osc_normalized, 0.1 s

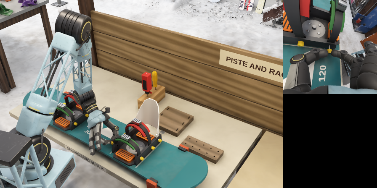R 414 -165 87, -39 -67 -63, -92 28 26, 7, tips 0 -17 158, 30 110 168, 0 13 160, -30 110 169. Base. Camera -652 -810 1239, 75 33 -58, 36 -93 -6

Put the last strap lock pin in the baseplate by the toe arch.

[0.000, -0.014, 0.000, 0.000, 0.000, 0.000, 1.00, 0.000, 0.000, 0.000, 0.000, 0.000, 0.000, 0.000, 0.000, 0.000, 0.000, 0.000, 0.000, 0.000, 0.000, 0.000]
